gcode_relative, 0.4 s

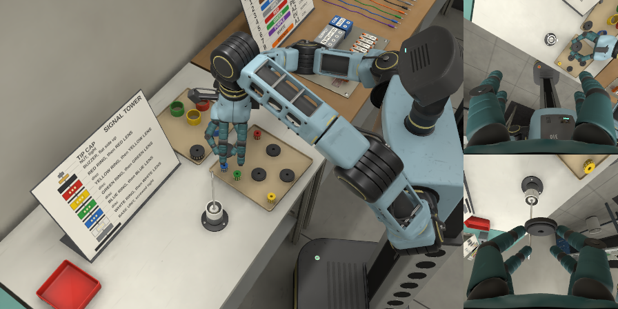R 506 -58 247, -3 64 -77, -100 -5 0, 45, tips 18 -30 131, 19 31 131, -19 23 130, -19 -23 130. L 469 99 516, 0 0 -100, 0 -100 0, 112, tips 19 66 131, 19 -66 131, -19 -66 131, -19 66 131. Base. Camera 421 740 1331, 5 -58 -81, -100 -9 0

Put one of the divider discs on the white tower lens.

T1 G91 G1 X17.3 Y63.4 Z32.3 A0.2 B-0.1 C-2.2 S29.9
T2 G91 G1 X0.0 Y0.8 Z0.0
